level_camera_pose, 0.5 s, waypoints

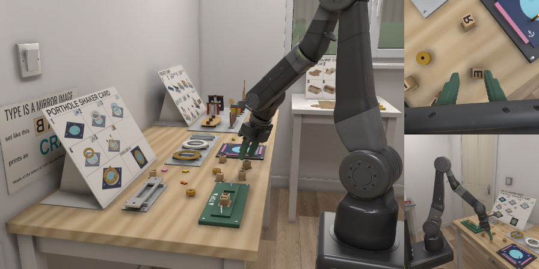R 143 396 1207, -27 93 27, 72 1 70, 40. Base. Camera 452, 0 26 97, 100 1 0
R536599552473593527572501570040 B500500500

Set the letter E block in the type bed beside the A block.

R536607556476592529577500564040
